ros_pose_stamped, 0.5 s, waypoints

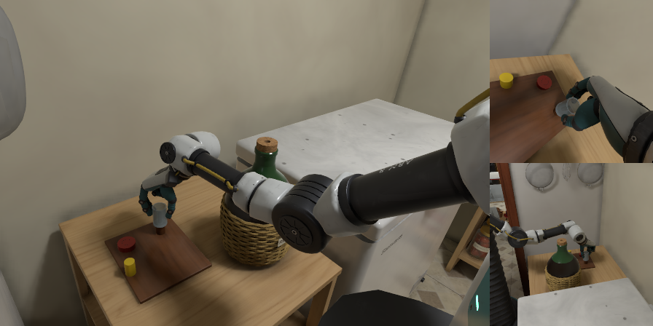R 630 -326 79, 0 0 -100, 97 25 0, 32, tips 15 21 125, 24 69 125, 7 68 125, -10 40 66, -22 39 60. Base. Camera 146 148 608, 41 -77 -49, -86 -50 7
pose: {position: {x: 0.6304, y: -0.3263, z: 0.0788}, orientation: {x: -0.614, y: -0.789, z: -0.001, w: 0.001}}
gripper: {position: 0.0323}
thumb: {thumb_x: 0.0154, thumb_y: 0.0212, thumb_z: 0.1247}
index: {index_x: 0.0240, index_y: 0.0687, index_z: 0.1252}
middle: {middle_x: 0.0066, middle_y: 0.0684, middle_z: 0.1252}
ring: {ring_x: -0.0096, ring_y: 0.0399, ring_z: 0.0661}
little: {little_x: -0.0216, little_y: 0.0390, little_z: 0.0595}
base: {forward: 0.0000, left: 0.0000, turn_left: 0.000}

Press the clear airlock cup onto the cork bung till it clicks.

pose: {position: {x: 0.6307, y: -0.3268, z: 0.0799}, orientation: {x: -0.614, y: -0.789, z: -0.001, w: 0.001}}
gripper: {position: 0.0141}
thumb: {thumb_x: 0.0162, thumb_y: 0.0374, thumb_z: 0.1208}
index: {index_x: 0.0230, index_y: 0.0611, index_z: 0.1237}
middle: {middle_x: 0.0061, middle_y: 0.0608, middle_z: 0.1232}
ring: {ring_x: -0.0096, ring_y: 0.0399, ring_z: 0.0631}
little: {little_x: -0.0206, little_y: 0.0390, little_z: 0.0575}
